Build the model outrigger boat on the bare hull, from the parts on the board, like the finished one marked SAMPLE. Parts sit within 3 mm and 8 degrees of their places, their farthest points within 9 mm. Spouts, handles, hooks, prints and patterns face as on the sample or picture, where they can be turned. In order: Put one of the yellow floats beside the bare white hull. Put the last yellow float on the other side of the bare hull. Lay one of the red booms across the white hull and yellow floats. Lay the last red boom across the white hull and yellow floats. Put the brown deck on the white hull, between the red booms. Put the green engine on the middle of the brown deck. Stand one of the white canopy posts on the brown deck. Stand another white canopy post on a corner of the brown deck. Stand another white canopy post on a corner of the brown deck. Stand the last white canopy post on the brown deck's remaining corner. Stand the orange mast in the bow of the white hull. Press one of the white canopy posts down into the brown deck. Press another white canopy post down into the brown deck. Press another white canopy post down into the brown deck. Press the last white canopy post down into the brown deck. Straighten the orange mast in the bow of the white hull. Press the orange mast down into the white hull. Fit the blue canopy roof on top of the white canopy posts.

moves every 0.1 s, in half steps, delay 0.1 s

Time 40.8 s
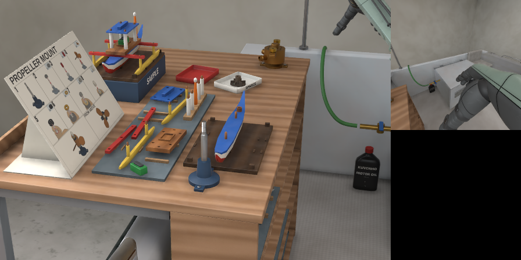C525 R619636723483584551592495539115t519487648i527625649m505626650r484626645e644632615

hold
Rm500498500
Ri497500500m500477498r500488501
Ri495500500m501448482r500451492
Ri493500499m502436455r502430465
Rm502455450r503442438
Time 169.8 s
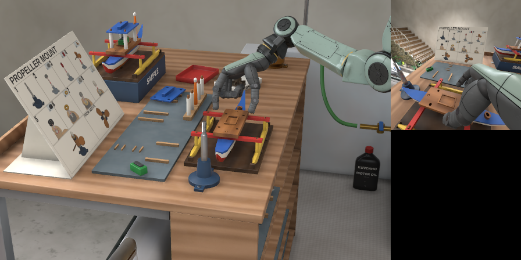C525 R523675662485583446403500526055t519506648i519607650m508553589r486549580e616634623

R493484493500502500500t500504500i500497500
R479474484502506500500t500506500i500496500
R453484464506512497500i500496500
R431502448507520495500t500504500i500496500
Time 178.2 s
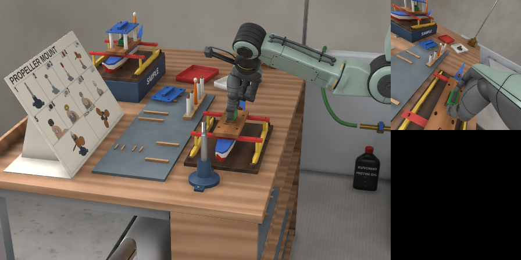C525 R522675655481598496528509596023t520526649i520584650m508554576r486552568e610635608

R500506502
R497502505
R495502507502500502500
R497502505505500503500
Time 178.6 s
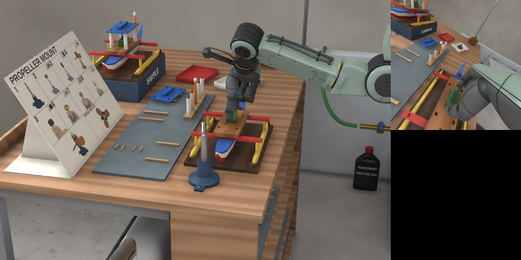C525 R521676656482598495528510596023t521526649i520584650m508554576r486552568e610635609

R500502500508500509500
R504504497510500512500
R506506497513500514500
R505508495513500514500
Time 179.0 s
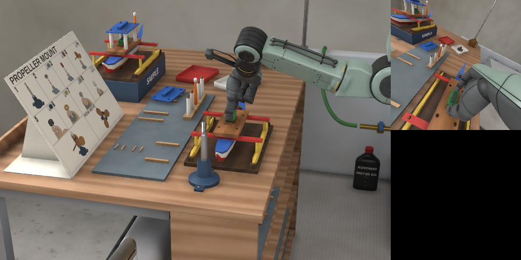C525 R521676656476597501527506596023t520526649i520584650m508554576r486552568e613636608

R503506495510500510500
R502506498505500505500
R502504498
hold
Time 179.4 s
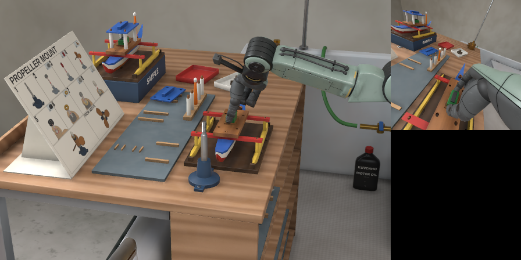C525 R522677656469595507527501596023t520526649i520583650m508554576r486552568e619637606

hold
R500502500t501513497i501488497
Rt500505499i500496499
Rt500499500i500501500
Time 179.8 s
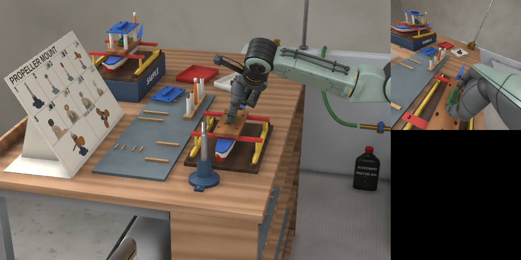C525 R522678656469595507527501596024t520526649i520584650m508554576r486552568e619637606

hold
Rt500499500
Rt500499500i500501500
Rt500497500i500503500
Rt500494500i500508500m500499504r500499503
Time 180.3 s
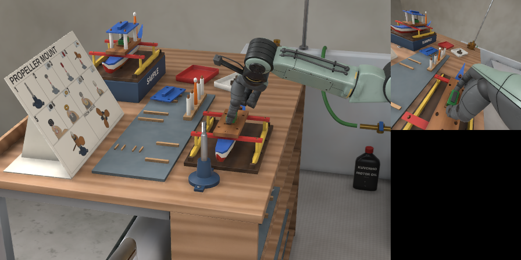C525 R522678656469595507527501596027t520524649i520586650m508554576r486552568e619637606

Rt500493500i500509500m500499507r500499506
Rt500496500i500506500m500500507r500499506
Rm500500507r500499506
Rm500500506r500499505
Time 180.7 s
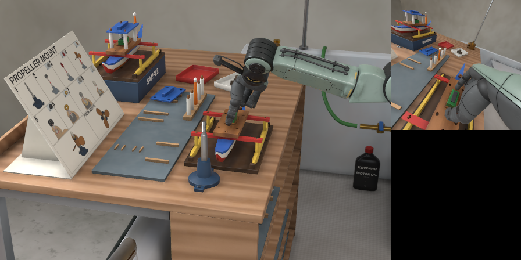C525 R522678656469595507527501596037t520517649i520595650m508553583r486550574e619637606

R502496500m500499505r500498505
R508480499
R513462495m500500502
R513458495
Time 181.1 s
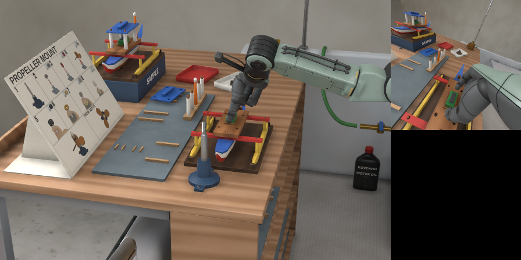C525 R523675655469595507527501596037t520517649i520595650m508552589r486548579e620637606

R512464498
R506480499
hold
hold
